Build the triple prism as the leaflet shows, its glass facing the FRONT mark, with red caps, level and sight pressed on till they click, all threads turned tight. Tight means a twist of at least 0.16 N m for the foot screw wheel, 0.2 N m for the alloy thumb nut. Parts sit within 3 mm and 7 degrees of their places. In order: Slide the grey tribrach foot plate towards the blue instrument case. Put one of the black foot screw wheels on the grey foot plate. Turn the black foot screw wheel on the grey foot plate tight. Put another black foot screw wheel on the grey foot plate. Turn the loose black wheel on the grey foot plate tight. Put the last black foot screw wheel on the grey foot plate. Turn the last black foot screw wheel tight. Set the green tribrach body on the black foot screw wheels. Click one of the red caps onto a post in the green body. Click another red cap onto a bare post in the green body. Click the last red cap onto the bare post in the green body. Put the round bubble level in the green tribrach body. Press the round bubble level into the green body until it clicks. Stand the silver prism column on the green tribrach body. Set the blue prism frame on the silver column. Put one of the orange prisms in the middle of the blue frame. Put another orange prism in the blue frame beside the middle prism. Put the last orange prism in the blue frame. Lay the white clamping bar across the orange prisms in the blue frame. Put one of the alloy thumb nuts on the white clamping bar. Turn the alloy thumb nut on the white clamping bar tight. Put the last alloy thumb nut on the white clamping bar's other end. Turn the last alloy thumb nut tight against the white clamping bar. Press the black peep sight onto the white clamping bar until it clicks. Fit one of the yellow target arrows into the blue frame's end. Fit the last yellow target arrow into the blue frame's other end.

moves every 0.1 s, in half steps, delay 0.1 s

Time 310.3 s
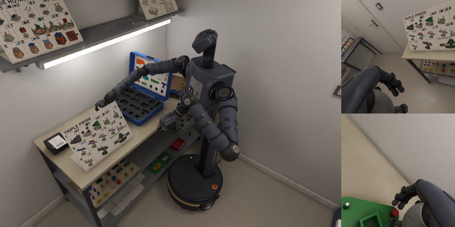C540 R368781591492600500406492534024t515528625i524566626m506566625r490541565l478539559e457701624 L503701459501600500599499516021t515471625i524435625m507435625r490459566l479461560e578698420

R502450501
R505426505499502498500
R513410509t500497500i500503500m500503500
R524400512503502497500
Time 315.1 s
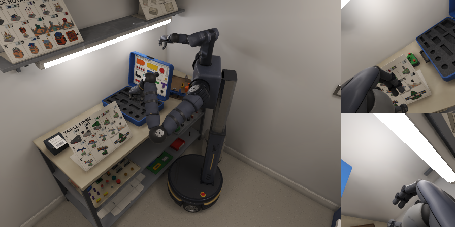C540 R490685704478590539455456578030t514525625i524569626m507569625r490541566l479539560e585673695 L457701525500600500587499451021t515471625i524435625m507435625r490459566l479461560e491698448

R500510500e500510500 L500510500e500510500
R500526500e500526500 L500526500e500526500
R500542500e503538500 L500542500e503540500
R500546500e503536500 L500548500e505542496
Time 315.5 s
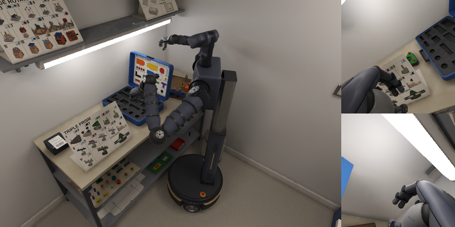C540 R490689704478590539455456578030t514525625i524569626m507569625r490541566l479539560e585676695 L458705525500600500587499451021t515471625i524435625m507435625r490459566l479461560e492701448

R500544500e503538500 L500544500e502542497
R501542498e500542500 L501542498e500542500
R500532500e497544500 L500534500e495540504
R500518500e494532501 L500518500e494526505
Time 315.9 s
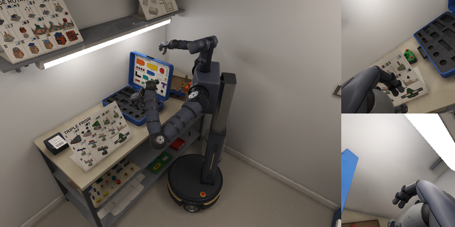C540 R490700704478590539455456578030t514525625i524569626m507569625r490541566l479539560e585687695 L458716525501600500587499451021t515471625i524435625m507435625r490459566l479461560e492712448

hold
hold
hold
hold
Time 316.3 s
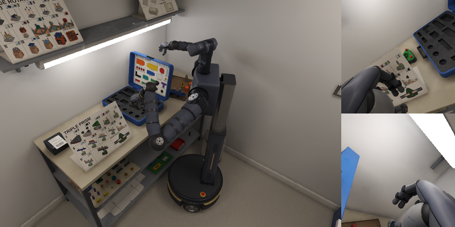C540 R490700704478590539455456578030t514525625i524569626m507569625r490541566l479539560e585688695 L457716525500600500587499451021t515471625i524435625m507435625r490459566l479461560e491713448

R490512515495504497500
R476524534487510491500
R458540556480518486500
R449552572474524484500
